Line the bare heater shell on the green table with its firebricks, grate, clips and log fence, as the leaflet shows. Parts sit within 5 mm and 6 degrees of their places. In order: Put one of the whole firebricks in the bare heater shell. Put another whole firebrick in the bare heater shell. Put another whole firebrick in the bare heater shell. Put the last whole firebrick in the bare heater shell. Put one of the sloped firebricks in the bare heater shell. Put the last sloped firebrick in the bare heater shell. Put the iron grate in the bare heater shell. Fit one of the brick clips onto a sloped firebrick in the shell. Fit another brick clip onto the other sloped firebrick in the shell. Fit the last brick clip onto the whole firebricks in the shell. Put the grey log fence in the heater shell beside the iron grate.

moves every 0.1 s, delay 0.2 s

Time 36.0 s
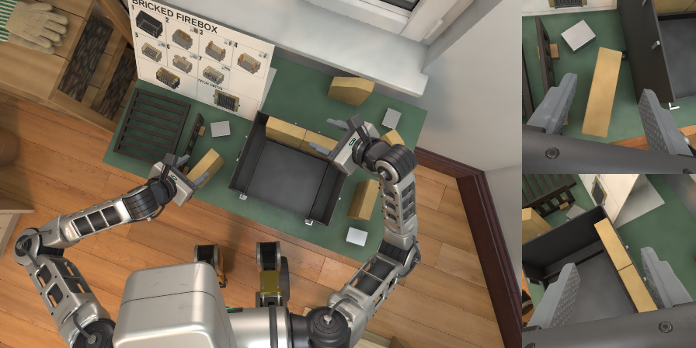C584 R532717297445572542560499580060e580728226 L453743281540580546575500434060e365712230

hold
hold
hold
L501507502500500500496
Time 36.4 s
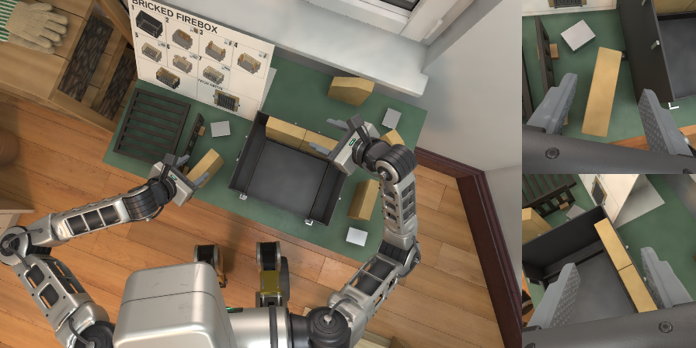C584 R532717297445572542560499580060e580728226 L453743281540579546575500434060e364708231

L503515504499500500491
L505522506499501500500e506507503
L505525507500501501490e506508503
L504522505
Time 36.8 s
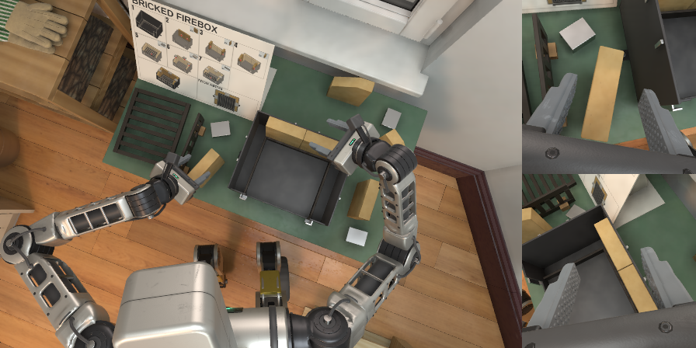C584 R532717297445572542560499580060e580728226 L454749282540580545575499434060e365710232

L501518502500500500500
L500514500
L500510500
L501506500
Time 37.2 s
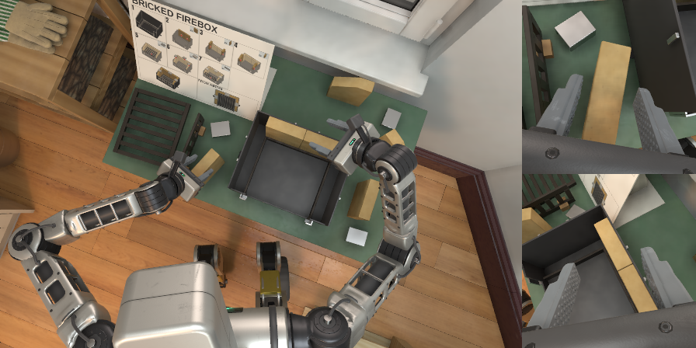C584 R532717297445572542560499580060e580728226 L455757284540580544575500433050e366713231

L500502500
hold
L500499500500500500460
L500499500500500500460
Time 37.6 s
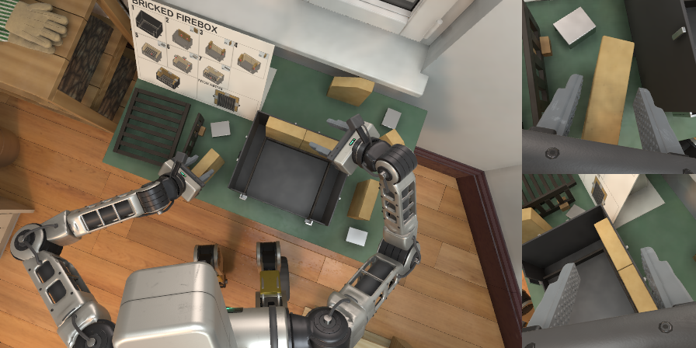C584 R532717297445572542560499580060e580728226 L455759284540580544574500433050e367714231

L500500500500500500462
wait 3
L500490500
L499480500
L498466501501498499500
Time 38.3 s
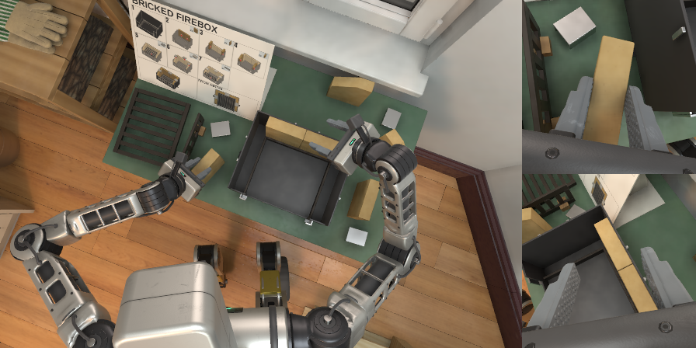C584 R532717297445572542560499580060e580728226 L455758283539581544575500433032e367714231

L495458501502495499500
L486451502502489499500e493479501
L477450503502483500500e490476499
L469454503502478500500e491478497
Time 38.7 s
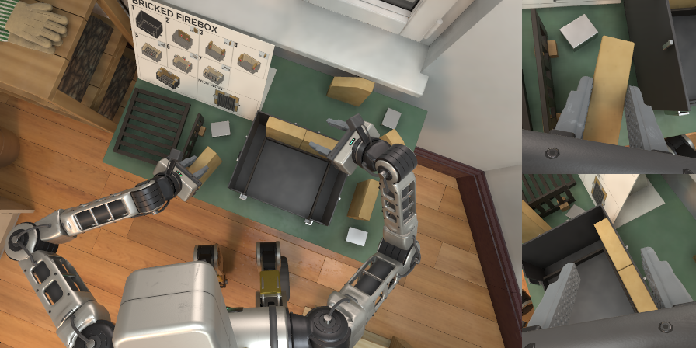C584 R532717297445572542560499580060e580728226 L453746283537581546578499437032e365707233

L465460503502475500500e490480495
L462465503502473500500
L462469503502472500500
L462473502501472500500
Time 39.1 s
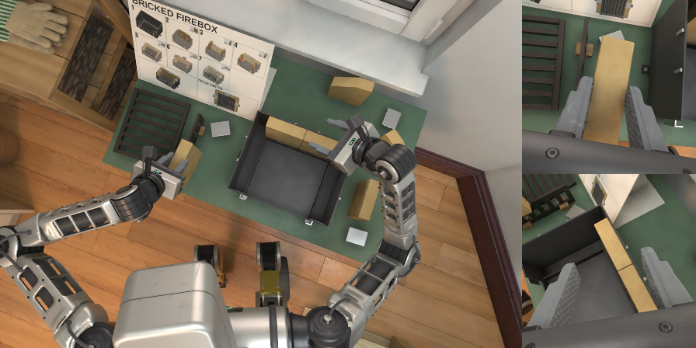C584 R532717297445572542560499580060e580728226 L440728284519581556594501466032e362699231

L462474502501473500500
L465476502502475500500
L470478501502479500500
L479484500501485500500
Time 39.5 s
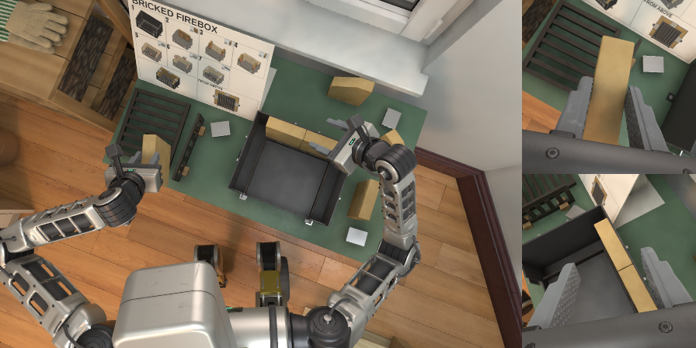C584 R532717297445572542560499580060e580728226 L424718285496581558600501505032e360694230

L487489500501491500500
L495494500501496500500
hold
hold
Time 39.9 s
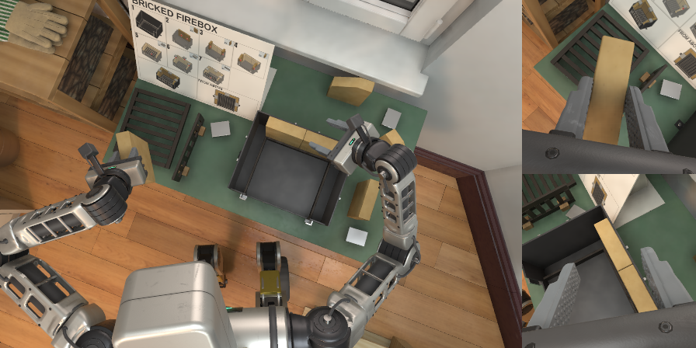C584 R532717297445572542560499580060e580728226 L416714285485581557597501524032e360692230

L500497499501500500500
hold
B500500499
B500500493
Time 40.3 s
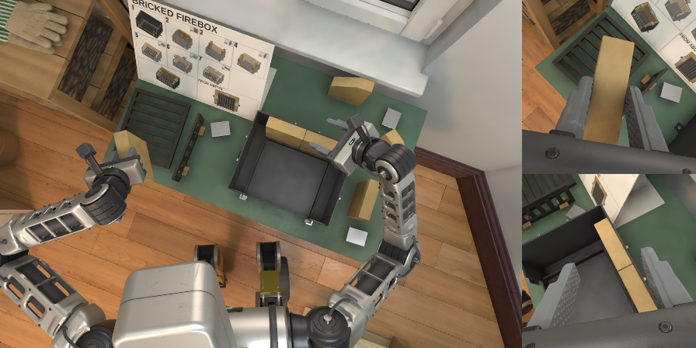C584 R532717297445572542560499580060e580728226 L415714286485580557597501525032e360692230

B500500481
L502496499 B500500468
R502500499 B500500455
B500500444
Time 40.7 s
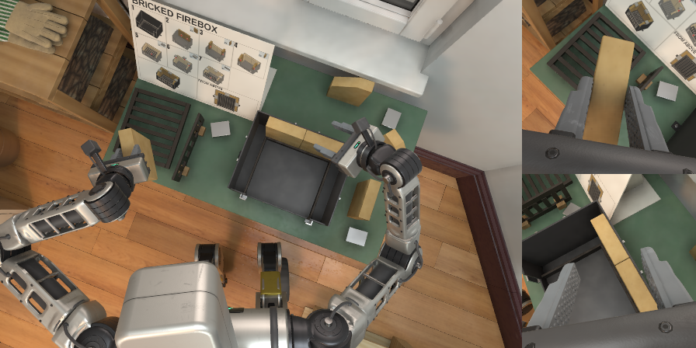C584 R540717293448572546566499575060e583728220 L423714289488580558598501518032e363692236

L501497499 B500500436
L501497499 B500500430
R501500499500501501500 L501497499501500500500 B500500425
L501497499 B500500424
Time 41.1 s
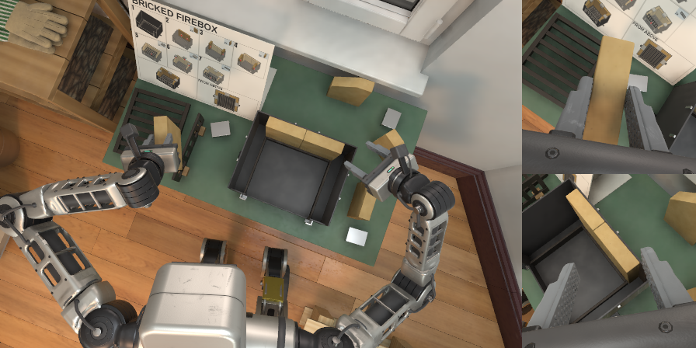C584 R560717280456572554577499563060e590728199 L444714296499580560600501501032e377692255

R500500499500500500500 B500500425
B500500429
B500500435
B500500444
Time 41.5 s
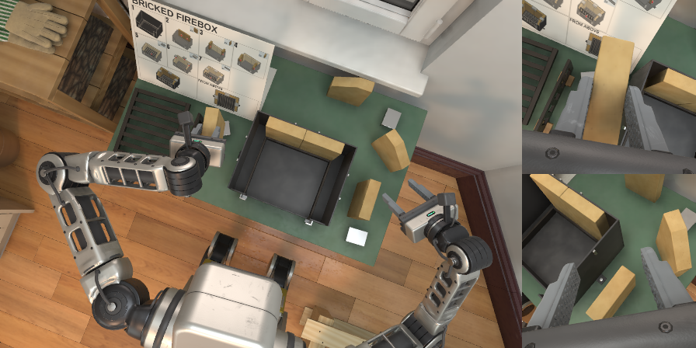C584 R583717256471572564591500542060e593728173 L475714300513580558597501477032e398692275

B500500454
R499499500 L498497499 B500500466
B500500479
B500500491
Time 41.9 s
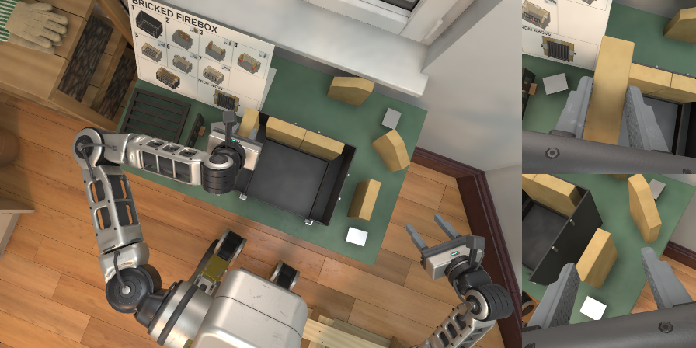C584 R592717242479571567595500531060e591728156 L490714299520580556594501465032e413692285

R499500501 L498497499
hold
hold
hold
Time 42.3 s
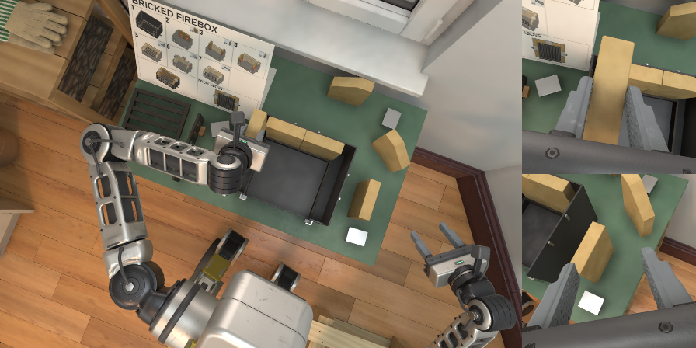C584 R593717241480572567596500529060e591728154 L491714299521580556593501464032e414692286

L498507499
L497517501
L497525503500499500500
L499526506501499500500
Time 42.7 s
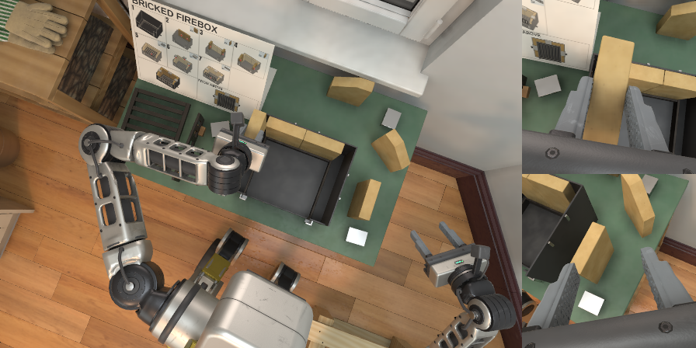C584 R593717241480572567596500529060e591728154 L491718299521580556593501464032e412694285

L502524511
L505520516501500500500
L505522516502500499500
L504529511
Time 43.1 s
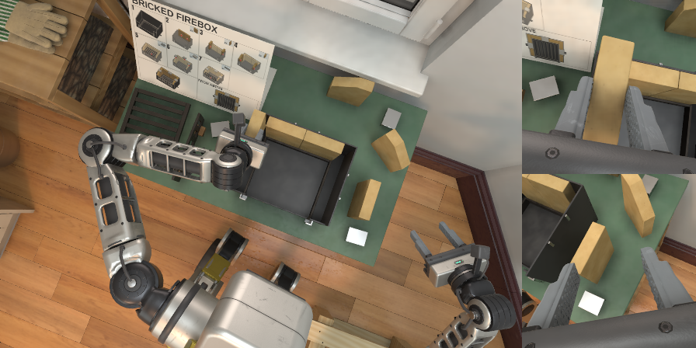C584 R593717241480572567596500529060e591728154 L492729304521579557593501464032e410699284

L502534505502500500500
L501535501502500500500
L500530500
L500523500
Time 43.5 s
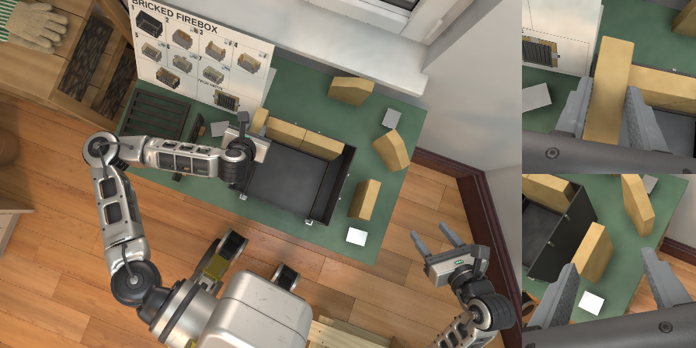C584 R593717241480572567596500529060e591728154 L493745308522578559593501464032e410706283

L500516499e499504499
L499512499e500502499
L499505499e500502499
hold
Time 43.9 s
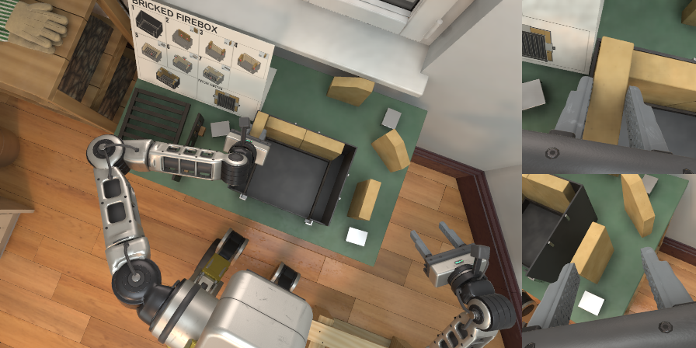C584 R593717241480572567596500529060e591728154 L493754308522577559593501464032e409709282

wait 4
L499496499
hold
hold
hold
R495506504500504500500 L500497499501500500509
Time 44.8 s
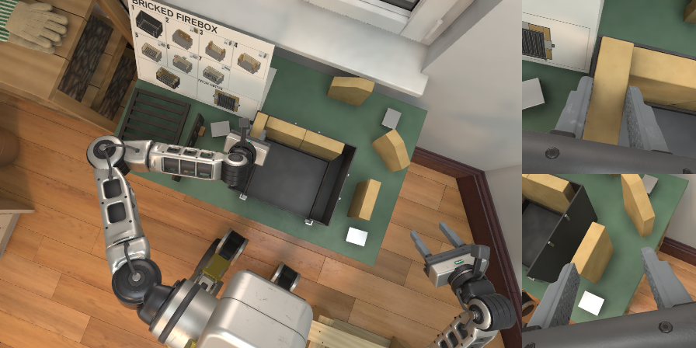C584 R593717241480572567596500529060e591728154 L493754308522578559593501464032e409709281

R489513508499509500500 L500498500500500500515
R482523514497515499500 L500491500500501500504
R477530519496520499500 L498486500500502501496
R474533522496523500500 L495473502501509500500
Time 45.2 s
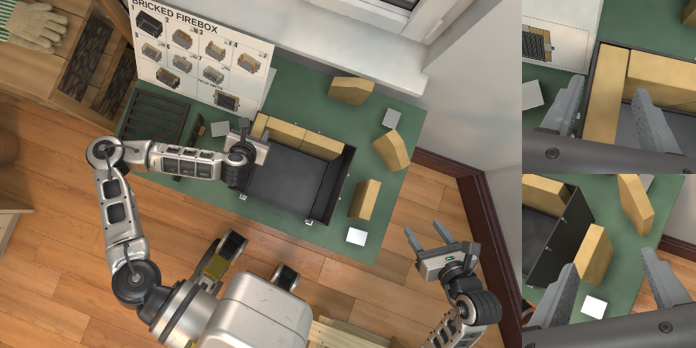C584 R588724245491574567599500513060e589731155 L493751308523577559593500463036e409708282

R473533521496523501500e482521522 L491463504502516499514
R473532520497522501500e479521526 L489455506502521498500
R476529518497521500500 L489452506502524498507
R483521513497516500500e489507518 L490452506502524498500
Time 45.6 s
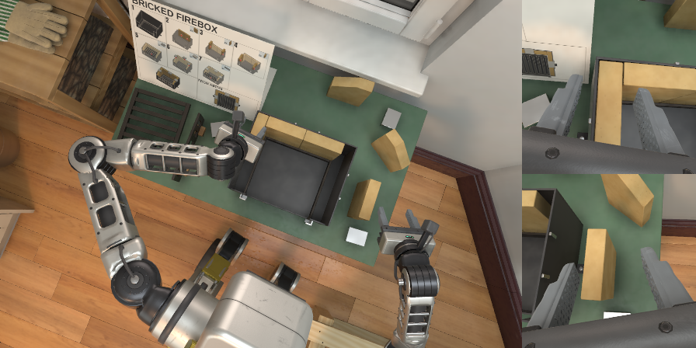C584 R577737253510577563599501484060e582740163 L490737310535575555584501446050e399700279

R489513508498510500500e499498509 L490455506502521497503
Re503497503 L493466504502516498500
R499502501500501500500 L496479502501510499500
R500500500 L498491501500505499500
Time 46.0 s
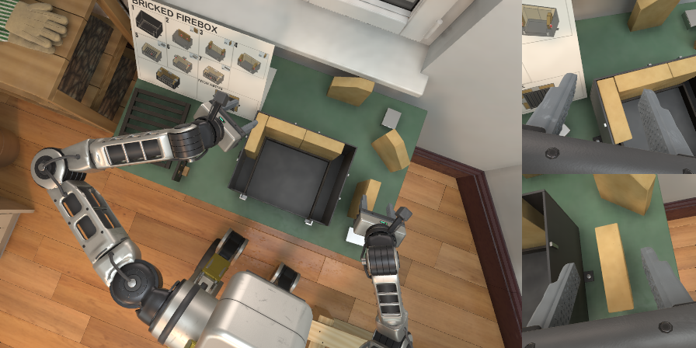C584 R572743257520579558595500467060e579741168 L486719312553572544564500423060e388692272

hold
hold
hold
hold
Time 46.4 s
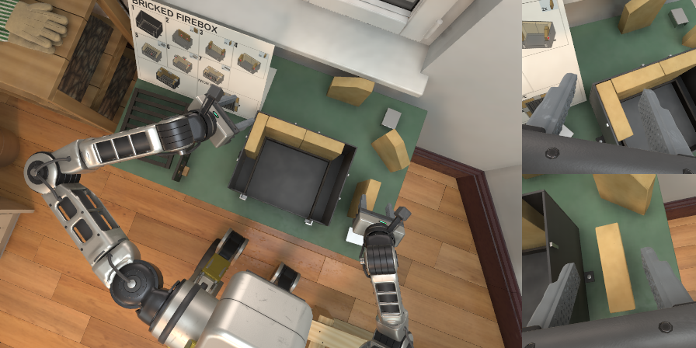C584 R572743257520579558595500467060e579741168 L485717312556572542560500420060e386692271

hold
L501501500
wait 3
Re507493497
Re517482494
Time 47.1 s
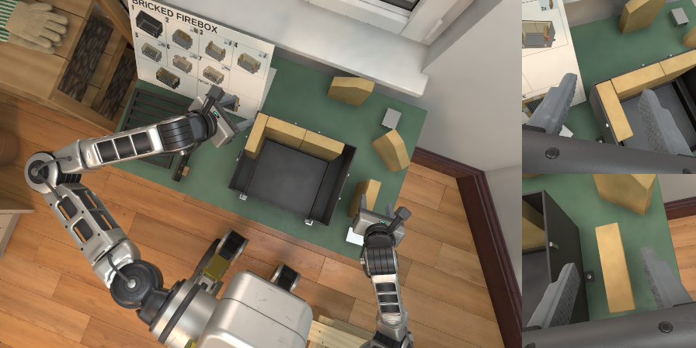C584 R572743257520579558595500467060e579741168 L486717312556572542560500420060e387692271

Re524474493 L500501500
Re525471493
Re522470494
Re519469495
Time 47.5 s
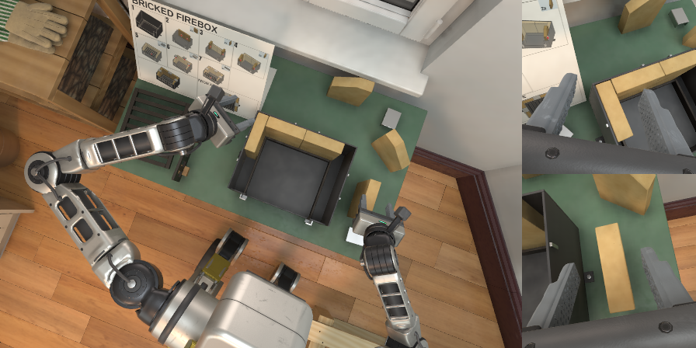C584 R572743257520579558595500467060e588731166 L486717312556572542560500420060e387692271

R500500500e517469497
Re515470498
Re513471498
Re511472498 L500499500
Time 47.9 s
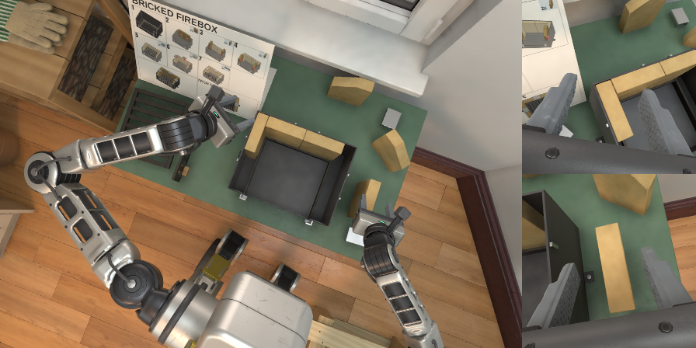C584 R572743257520579558595500467060e595718164 L486717312556572542560500420060e387692271

hold
hold
hold
R500501500500500500497
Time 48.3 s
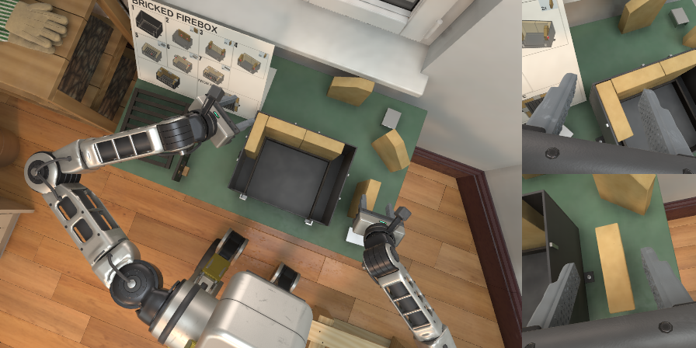C584 R572743257520579558595500467060e598711164 L486717312556572542560500420060e387692271

R501507502
R502514505500500500494e499502502
R502521507
R502524507
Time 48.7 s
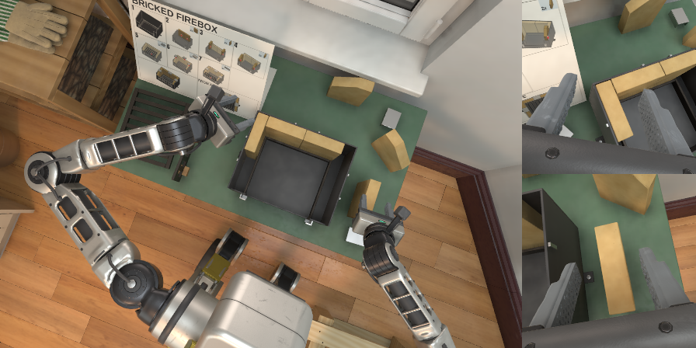C584 R572746258520579558595500467051e598712164 L486717312556572542560500420060e387692271

R501523505
R501518502
R500513500
R500510500
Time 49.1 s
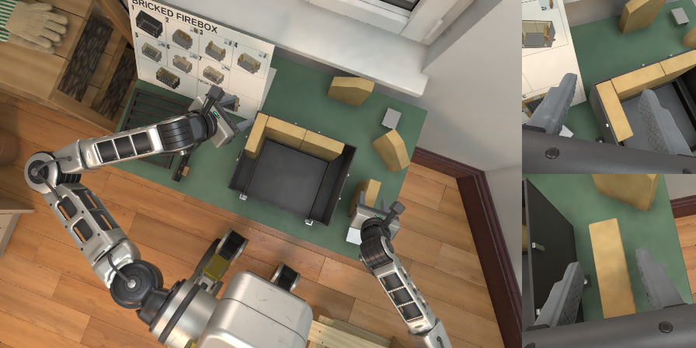C584 R573756260520579558595500467051e596716165 L486717312556572542560500420060e387692271

R500506500
hold
hold
R500500500500500500460
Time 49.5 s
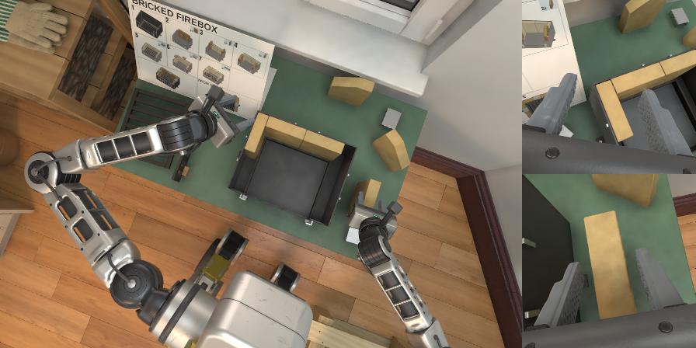C584 R573758260520579558595500467051e596717165 L486717312556572542560500420060e387692271

R500500500500500500460
R500500500500500500467
hold
hold
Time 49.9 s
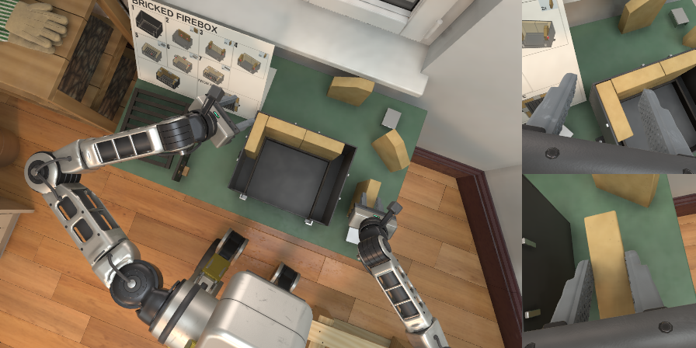C584 R573758260520579558595500467032e596717165 L486717312556572542560500420060e387692271

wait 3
R500490500
R500479500
R499463502
R496454504
R492447505
R489444507502500500500e501479521
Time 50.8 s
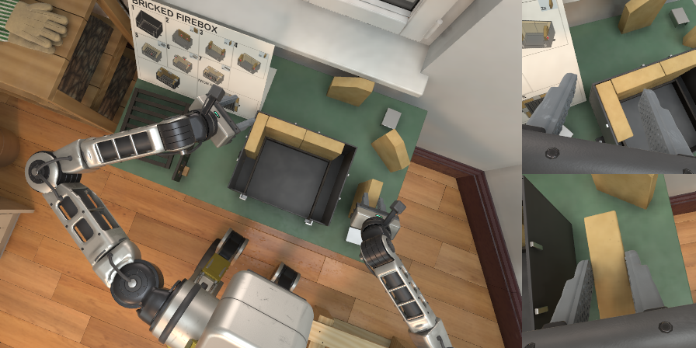C584 R573747260520580557595500467032e597713167 L486717312556572542560500420060e387692271

R487443509e500477524
R485445511e498477526
R480450515502501499500e494479532
R474458519502502499500e487479540
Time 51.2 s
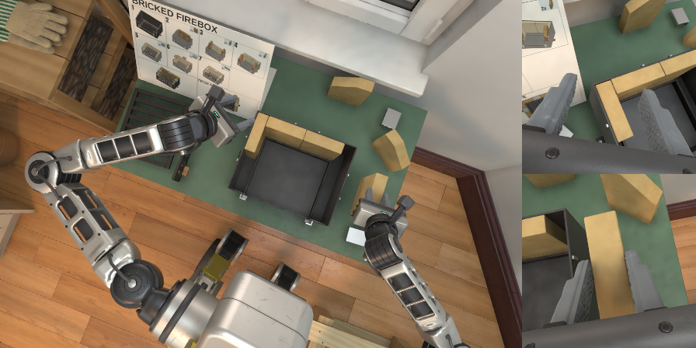C584 R567725264520580557595500467032e597704177 L486717312556572542560500420060e387692271

R467472523
R466484524501501500500
R473494518501501500500
R483497511501501499500
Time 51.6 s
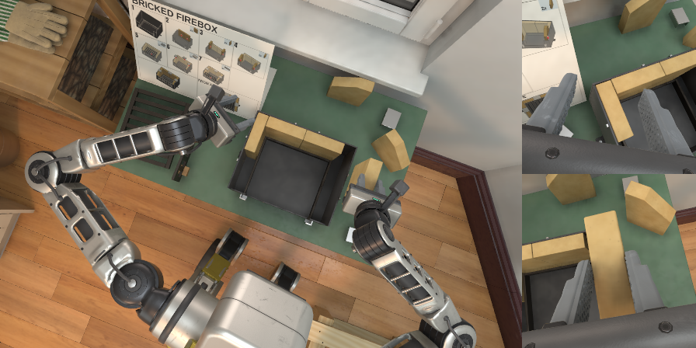C584 R556714272521579557594500466032e590697194 L486717312556572542560500420060e387692271

R492498504
hold
hold
R501507499
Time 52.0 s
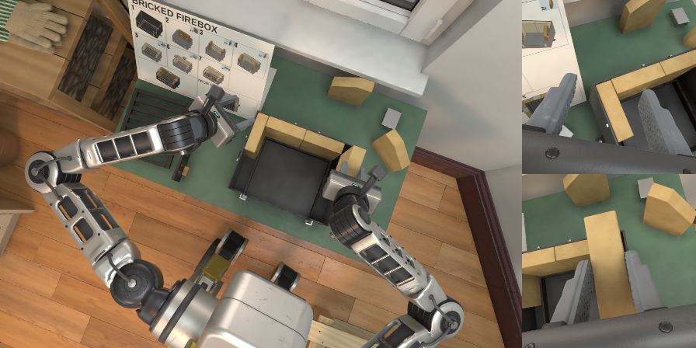C584 R550714276522579557593499464032e587696199 L486717312556572542560500420060e387692271

R502518499
R504526501
R505526504
R506523510501500500500
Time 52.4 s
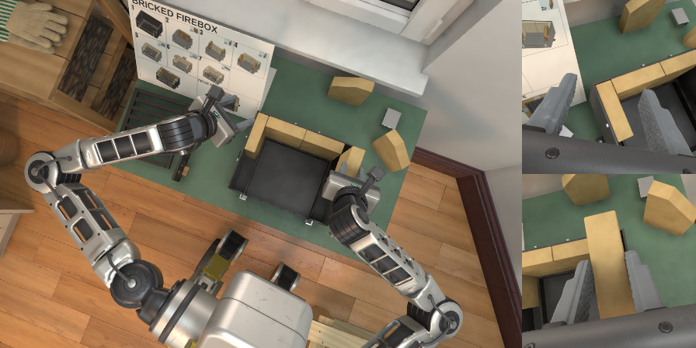C584 R551721277522579558593499464032e587701197 L486717312556572542560500420060e387692271

R507519516
R506522515502500499500
R504529511
R502535505502500499500
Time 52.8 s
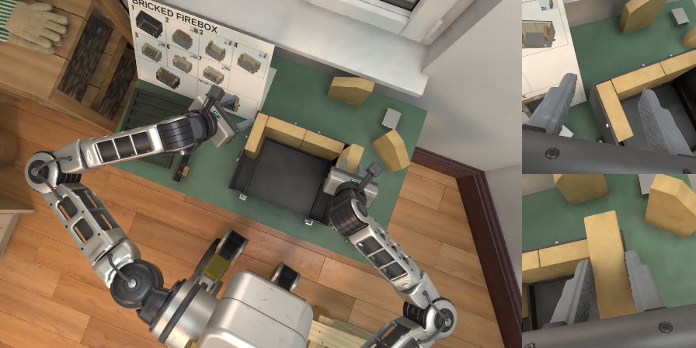C584 R554731282522578558593500464032e586706196 L486717312556572542560500420060e387692271

R501535502
R500530500
R500522499
R500516499
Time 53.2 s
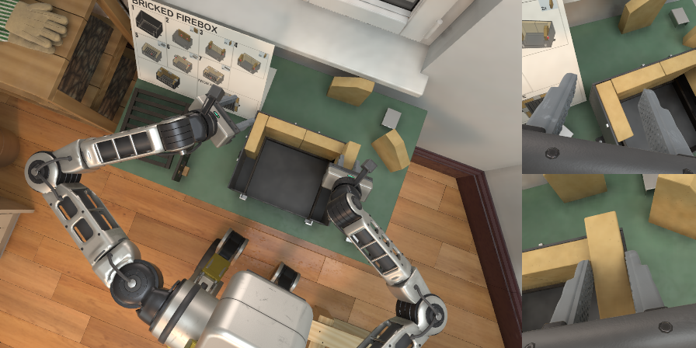C584 R555746285523577560593500464032e585714194 L486717312556572542560500420060e387692271

R500512499
R499505499
hold
hold
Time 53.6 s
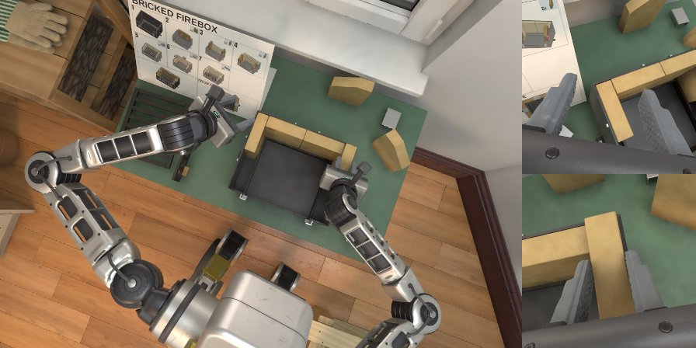C584 R555755285523577560593500464032e584717193 L486717312556572542560500420060e387692271

hold
hold
R499496499501500499500
hold
